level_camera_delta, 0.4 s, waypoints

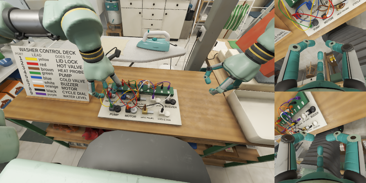R 290 332 284, -31 95 4, 37 16 -92, 35, tips 0 -25 133, 22 13 132, -22 13 132. L -118 332 274, 3 100 0, 99 -3 -12, 34, tips 0 25 147, 22 -12 147, -22 -12 146. Base. Camera 1403, 0 78 63, 100 0 0

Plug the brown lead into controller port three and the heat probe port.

done
